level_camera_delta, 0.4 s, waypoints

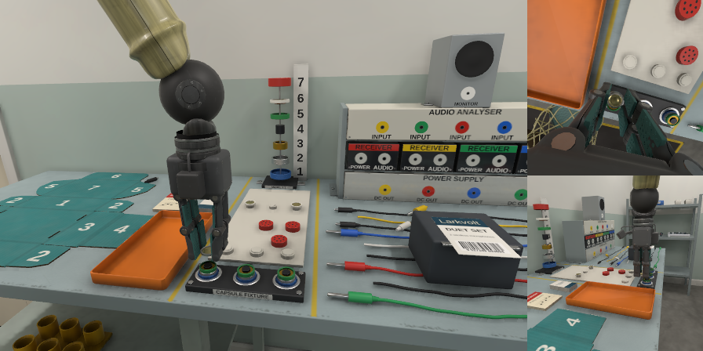R -96 255 438, 1 100 -1, 99 -1 -17, 24. Base. Camera 316, -1 31 95, 100 3 0

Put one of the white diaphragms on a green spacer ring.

R499508483500500500499 B500500500
